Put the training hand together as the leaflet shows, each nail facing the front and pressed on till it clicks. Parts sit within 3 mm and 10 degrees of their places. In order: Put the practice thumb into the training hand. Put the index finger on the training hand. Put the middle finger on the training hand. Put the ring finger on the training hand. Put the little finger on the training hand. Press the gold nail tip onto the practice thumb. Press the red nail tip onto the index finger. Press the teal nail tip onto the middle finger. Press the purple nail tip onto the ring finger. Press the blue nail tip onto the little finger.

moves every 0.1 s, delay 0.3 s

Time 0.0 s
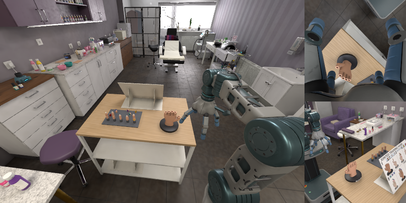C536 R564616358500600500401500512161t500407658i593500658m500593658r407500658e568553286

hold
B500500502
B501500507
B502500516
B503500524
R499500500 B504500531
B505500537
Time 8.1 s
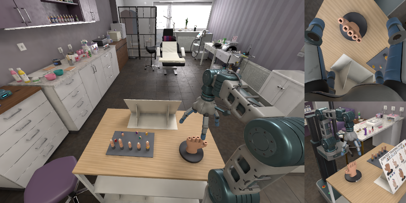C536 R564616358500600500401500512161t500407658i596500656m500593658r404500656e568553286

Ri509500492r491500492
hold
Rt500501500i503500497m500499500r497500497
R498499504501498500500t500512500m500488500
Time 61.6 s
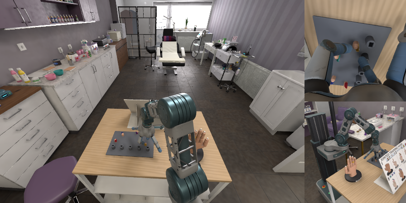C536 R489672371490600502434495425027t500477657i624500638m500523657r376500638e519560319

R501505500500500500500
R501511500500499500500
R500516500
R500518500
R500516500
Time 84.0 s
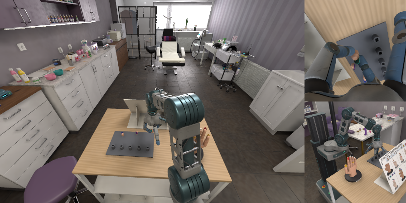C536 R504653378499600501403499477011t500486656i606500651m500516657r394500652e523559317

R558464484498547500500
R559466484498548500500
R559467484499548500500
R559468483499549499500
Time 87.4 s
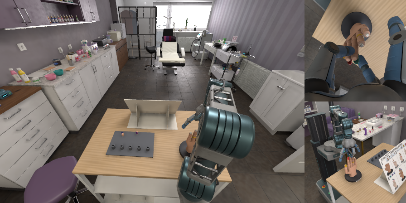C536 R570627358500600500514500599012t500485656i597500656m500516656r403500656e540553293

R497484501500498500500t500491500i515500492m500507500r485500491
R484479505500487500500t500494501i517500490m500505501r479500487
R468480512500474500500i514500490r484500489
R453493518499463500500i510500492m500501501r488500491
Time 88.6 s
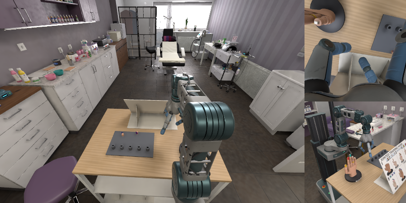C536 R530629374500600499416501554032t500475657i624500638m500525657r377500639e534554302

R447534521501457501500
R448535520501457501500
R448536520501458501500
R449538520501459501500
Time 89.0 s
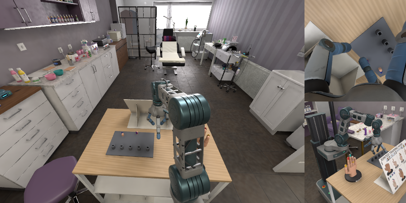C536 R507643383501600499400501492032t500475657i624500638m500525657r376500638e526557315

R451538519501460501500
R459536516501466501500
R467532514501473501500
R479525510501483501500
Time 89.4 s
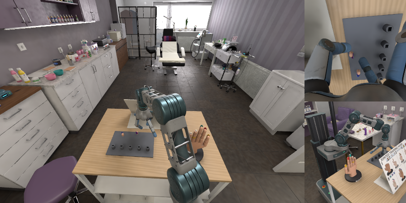C536 R485659391501600499424500435032t500475657i624500638m500525657r376500638e515567329

R489518506501491501500
R497509502501497501500
hold
hold
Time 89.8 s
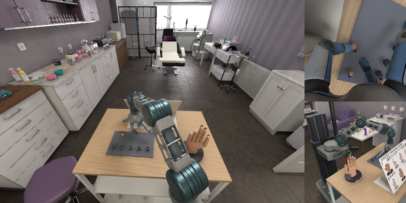C536 R472671396501600499452499412032t500475657i624500638m500525657r376500638e505579338

hold
hold
hold
R500505501500498500500
R500511501500497500500
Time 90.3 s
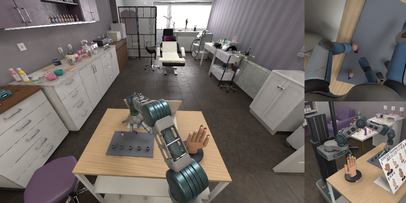C536 R472672396500600500453500412032t500475657i624500638m500525657r376500638e505580338

R500516500
R500518500
R500516500
R500512500
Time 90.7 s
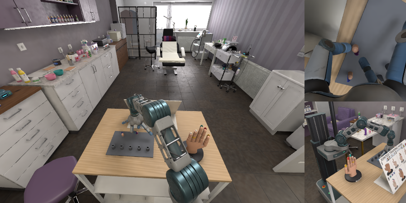C536 R472676397500600500455500410032t500475657i624500638m500525657r376500638e504581339

R501506500
R500502500
R500500500
hold
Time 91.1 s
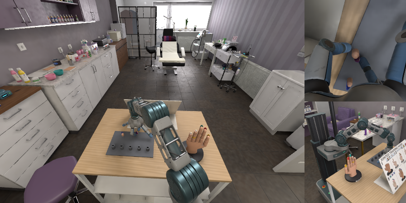C536 R472682397500600500455500410032t500475657i624500638m500525657r376500638e503584341

Rt500506500m500494500
Rt500512500m500488500
Rt500509500m500491500
Rt500507497i499500501m500488495r501500501
Rt500516490i496500503m500474484r504500503
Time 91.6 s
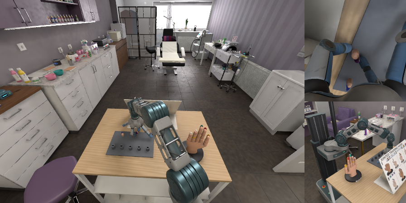C536 R472682397500600500455500410026t500478657i624500638m500523657r376500638e503584341

Rt500525482i493500506m500462470r507500506
R501499500t500527482i493500506m500461469r507500506
R503491499500502500500i493500505m500461469r507500505
R507482496500506500500i493500505r507500505
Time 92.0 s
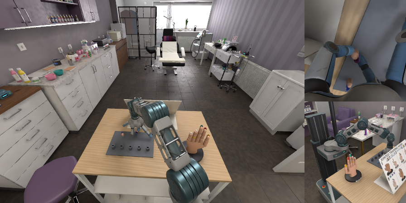C536 R472682397500600500455500410013t500484656i622500640m500516657r379500640e503584341

R520473489500517500500i493500505r507500505
R535467482500528500500i493500505r507500505
R547464478500537500500i493500505r507500505
R553464476499543500500i493500504r507500504e531464467
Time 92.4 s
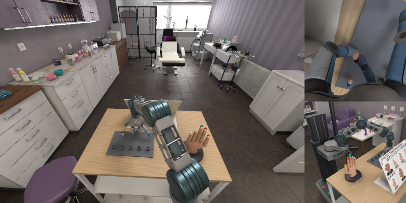C536 R474677395500600500449500414012t500485656i613500647m500516657r387500647e505581339

R555465476499546500500
R555465477499547500500
R557465479498549499500t500525484i496500502r503500502
R557465480498550499500i496500502r504500502
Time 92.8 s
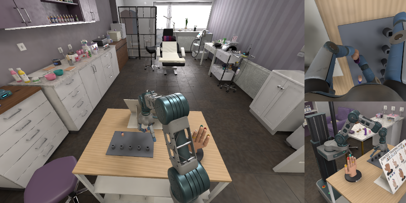C536 R494662386499600501411500454012t500485656i605500653m500516657r395500653e517566328

R557465481499550500500
R557464481499550500500i497500501r501500500
R557465480498550500500i497500501r501500500
R557465480498549500500r502500501
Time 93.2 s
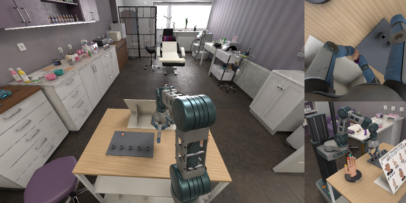C536 R517647377500600501403499524012t500485656i601500654m500516657r399500655e529556312

R557465480499549499500
R556466480499548499500
R550471481499543500500
R543479484499537500500
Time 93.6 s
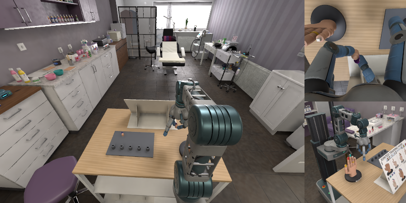C536 R541632368499600501444499583012t500485656i597500656m500516657r401500655e536554298

R531490489499527500500
R519499493499517500500
R509502496499508499500m500460468
hold
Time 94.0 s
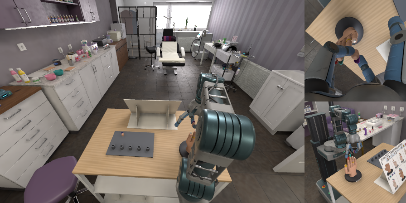C536 R561621360500600501501499600012t500485656i597500656m500516657r402500656e538554292

R500500500
hold
R500501500e496500502
R500506500
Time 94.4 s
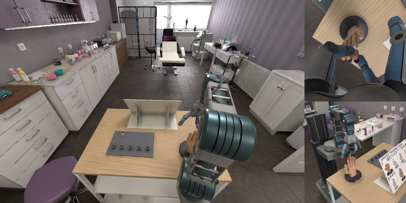C536 R564621359500600500511500599012t500485656i597500656m500516656r402500656e539554291

R500512501
R500514501
R500512500
R500509500
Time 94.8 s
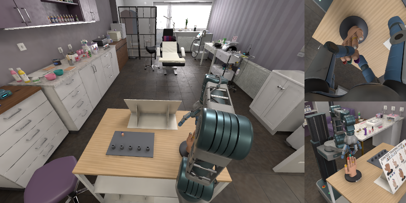C536 R564623359500600500511500599012t500485656i597500656m500516657r402500656e538553292

R500507500
R500507500
R500508499
R500509500
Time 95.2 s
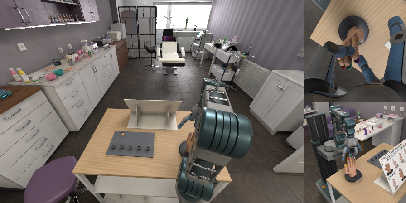C536 R564628359500600500511500599012t500485656i597500656m500516656r402500656e538553293

R500509501
R500509500
hold
hold
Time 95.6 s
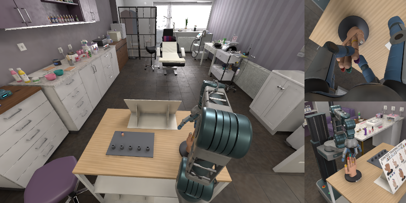C536 R564630359500600500511500599012t500485656i597500656m500515656r402500656e538553293

hold
R500502500t500513493m500478486
R500500500t500500501m500501500
R500500501t500498500m500502500
R500499500t500496500m500504500
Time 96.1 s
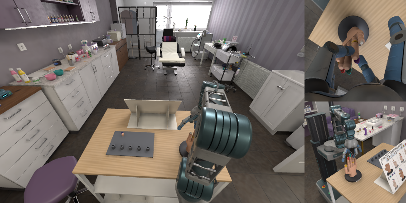C536 R564631359500600500511500599012t500485656i597500656m500515656r402500656e538553293

R500493500t500493500i508500496m500506500r492500496
R498484500t500492500i517500490m500508500r485500491
R490472503500499500500t500495501i518500489m500505501r481500488
R479465506500497500500i517500488r483500488
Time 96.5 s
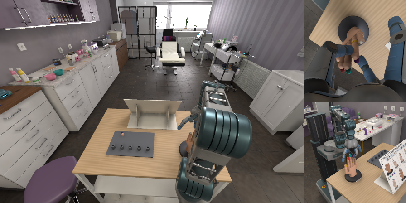C536 R564630359500600500511500599018t500482656i597500656m500519657r402500656e538553293

R461472511500494500500i512500491r487500490
R447485514500492501500
R439499516500491501500i505500496r496500496
R438508516500491500500r498500498
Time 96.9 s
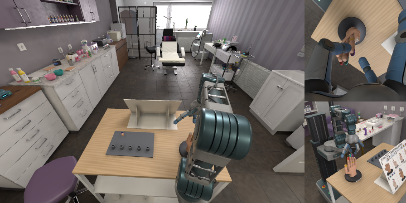C536 R560620360500600500509500600031t500475657i615500645m500525657r385500645e537553292

R439514517500491500500
R440517516500491500500r499500499
R442521516500491501500
R442523515501491501500
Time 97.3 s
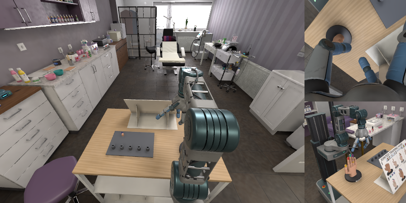C536 R536617367500600500497500600031t500475657i623500639m500525658r377500639e531554295

R442525515501491501500
R443526515501491501500
R444528516501492501500
R445530516501492501500
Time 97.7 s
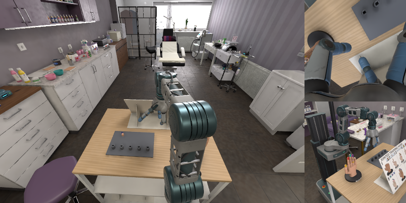C536 R511626374501600499484501599031t500475657i624500638m500525658r376500638e523555304

R445531515501492501500
R446533514501492501500
R447534514501492501500
R448535514500492501500
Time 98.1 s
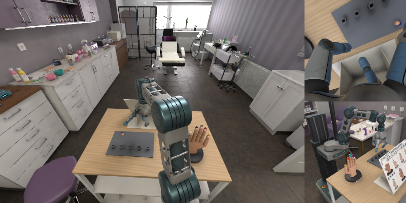C536 R487637381501600499472501596031t500475657i624500638m500525658r376500638e512560315

R450537515501492501500
R453539514501493501500
R460538511501494501500
R470534509501496501500
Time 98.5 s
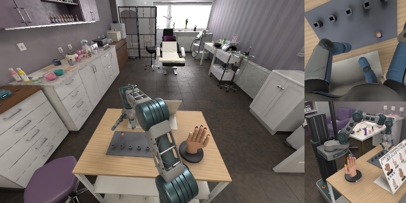C536 R464652387500600499461501592031t500475657i624500638m500525658r376500638e498571326

R482526506501497501500
R492518503
R498509502
hold
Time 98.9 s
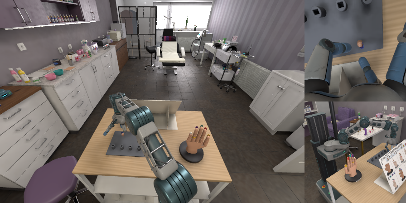C536 R447667391501600499453501588031t500475657i624500638m500525658r376500638e487587334

hold
hold
hold
R501506500500498500500
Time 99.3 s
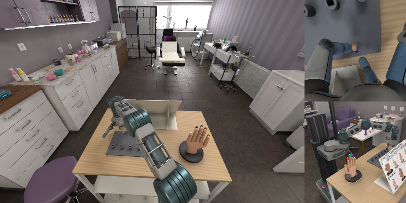C536 R444672392500600500452500587031t500475657i624500638m500525658r376500638e485591335

R501511500500496500500
R500516500
R500518500
R500516500
R500512501
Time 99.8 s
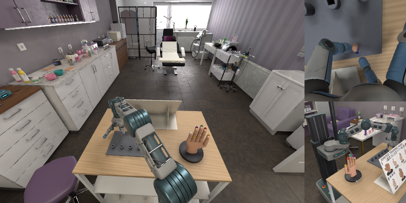C536 R445674392500600500449500586031t500475657i624500638m500525658r376500638e485591335

R500506500
R500502500
hold
hold
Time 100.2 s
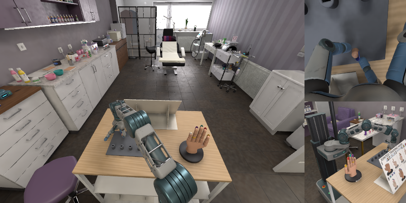C536 R444681392500600500449500586031t500475657i624500638m500525658r376500638e484594337

Rt500511500m500488500
hold
Rt500506500m500494499
Rt500506496i498500502m500488493r502500502
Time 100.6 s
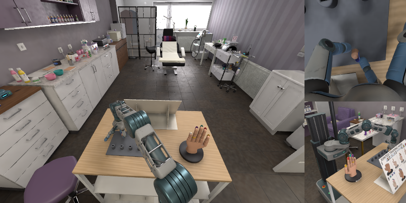C536 R444682392500600500449500586031t500475657i624500638m500525658r376500638e484594337

Rt500517489i493500506m500473482r505500504
Rt500526482m500461470r507500506
R502495500t500526482i493500505m500461469r507500505
R505487499t500525483i493500505r507500505
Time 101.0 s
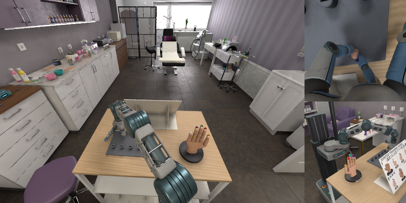C536 R444682392500600500449500586014t500483657i623500639m500516657r377500639e484594337

R514476496500503500500i493500505r507500505
R528465492500507500500t500524484i493500505r507500505
R541458489500511500500i493500505r507500505e525455481
R549456487500512500500i493500504m500461469r507500504
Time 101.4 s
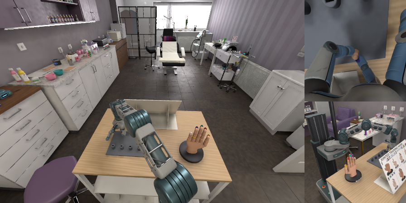C536 R446678392500600500449500586011t500485655i614500646m500515656r385500645e485592336

R551457485499513499500i493500504r507500504
R554458485499514499500i493500504r507500504
R555460486499514499500i493500503
R556461485499514499500r505500503
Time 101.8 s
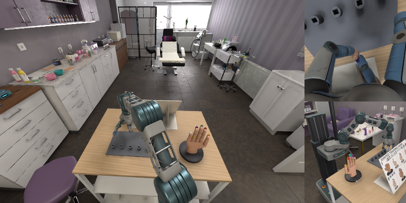C536 R463661387499600501463499593011t500485655i606500652m500515656r393500651e495574328

R556461484499514499500i496500502r505500502
R557462484499514500500
R557464485498514500500
R558465485498515499500
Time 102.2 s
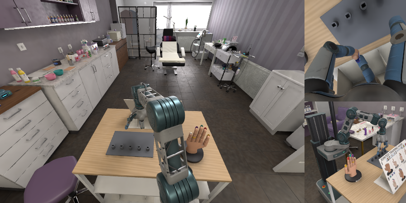C536 R487644380500600501483499599011t500485655i598500655m500515656r400500654e510561316

R559467484499515499500
R560468483499515499500
R562471483499516499500e515497481
R563474484499516500500e513498485
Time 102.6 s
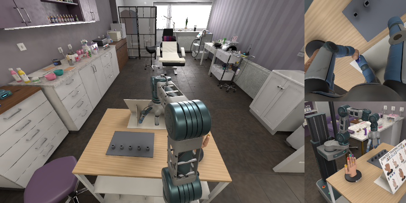C536 R511628373499600501504499600011t500485655i597500656m500515656r403500655e522555304

R564481483499516500500
R566490483499516499500
R556506485499514499500
R539524489499511500500
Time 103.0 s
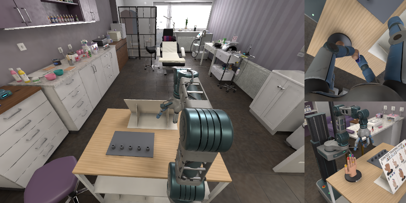C536 R537617366499600501527499596011t500485655i597500656m500515656r403500655e529554294

R523532494499506500500
R510527498
R502516499
hold
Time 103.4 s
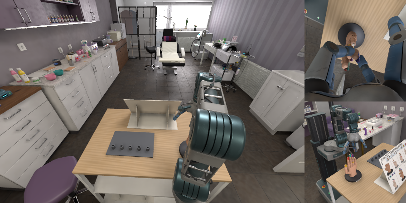C536 R557622360499600500544500590011t500485655i597500656m500515656r403500655e534553292

R500501500
hold
hold
R500506500
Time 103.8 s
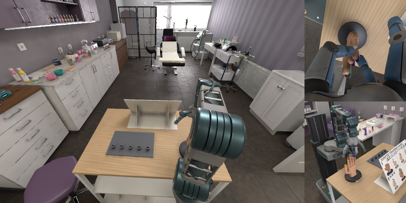C536 R558628359499600500544500590011t500485655i597500656m500515656r403500655e535553292

R500512500
R500514500
R500512500
R500510500
R500508500
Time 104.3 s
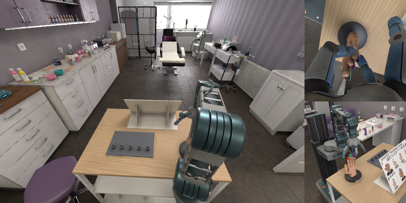C536 R558631359500600500544501590011t500485655i597500656m500515656r403500655e535553293

R500507500
R500508500t500524485m500460468
R500509500
R500509500
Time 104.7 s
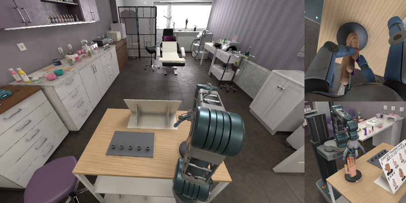C536 R558635360500600500544501590011t500485655i597500656m500515656r403500655e535553294

R500508500
R500505500
hold
hold
